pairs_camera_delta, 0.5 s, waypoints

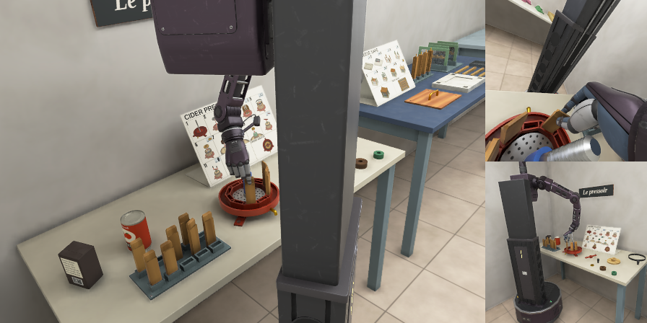R 17 50 1073, 25 87 42, 5 42 -91, 0, tips 13 30 105, 13 49 106, 6 36 58, -8 35 51, -18 34 46. Base. Camera 670, -8 -88 -47

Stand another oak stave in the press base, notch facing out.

position x=+0 y=+0 z=+0 grip=+9 thumb thumb_x=+0 thumb_y=-6 thumb_z=+0 index index_x=-1 index_y=+6 index_z=+0 middle middle_x=+0 middle_y=+0 middle_z=+3 ring ring_x=+0 ring_y=+0 ring_z=+3 little little_x=+1 little_y=-1 little_z=+3 | base forward=+0 left=+0 turn_left=+0.0
